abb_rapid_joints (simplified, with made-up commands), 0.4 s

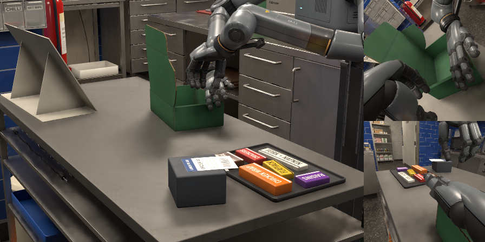R joints 46 43 -70 103 99 -28 -5, 445 87 896, -40 47 -78, 57 80 19, 28, tips 58 103 74, 33 142 97, 6 153 101, -22 144 97. L joints 23 52 -18 107 82 -68 -42, 572 202 994, 15 -8 -99, -31 94 -12, 35, tips 17 -21 124, 26 -73 125, 6 -72 125, -15 -73 121. Torso joints 727. Base. Camera 1140 1725 1404, -29 -91 -30, -95 31 -1
T_ROB_R: MoveAbsJ [45.9,42.5,-70.1,102.5,98.6,-28.4,-4.8], v10, fine, tool0;
T_ROB_R: g_MoveTo 27.6;
T_ROB_R: Set_thumb [58.3,103.3,73.8];
T_ROB_R: Set_index [33.3,142.2,96.7];
T_ROB_R: Set_middle [5.6,152.7,101.3];
T_ROB_R: Set_ring [-21.9,144.1,96.9];
T_ROB_L: MoveAbsJ [23.3,52.0,-18.4,106.9,82.4,-67.9,-42.1], v10, fine, tool0;
T_ROB_L: g_MoveTo 34.8;
T_ROB_L: Set_thumb [17.0,-21.3,123.8];
T_ROB_L: Set_index [25.9,-72.9,124.6];
T_ROB_L: Set_middle [5.6,-72.3,124.6];
T_ROB_L: Set_ring [-14.9,-72.7,120.7];
Set_torso [727.3];
Set_base [0.0,0.0,0.0];

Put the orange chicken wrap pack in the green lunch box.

T_ROB_R: MoveAbsJ [46.0,41.5,-70.5,99.9,100.7,-31.0,-3.4], v30, fine, tool0;
T_ROB_R: g_MoveTo 27.1;
T_ROB_R: Set_thumb [58.1,103.7,74.0];
T_ROB_R: Set_index [33.3,142.3,96.6];
T_ROB_R: Set_middle [5.6,152.8,101.2];
T_ROB_R: Set_ring [-19.9,130.6,109.6];
T_ROB_L: MoveAbsJ [23.5,53.7,-17.1,105.6,83.9,-70.1,-41.0], v60, fine, tool0;
T_ROB_L: g_MoveTo 35.0;
T_ROB_L: Set_thumb [16.6,-21.9,123.9];
T_ROB_L: Set_index [26.0,-73.2,124.6];
T_ROB_L: Set_middle [5.6,-73.1,124.9];
T_ROB_L: Set_ring [-15.0,-72.4,120.7];
Set_torso [726.5];
Set_base [0.1,0.0,0.0];
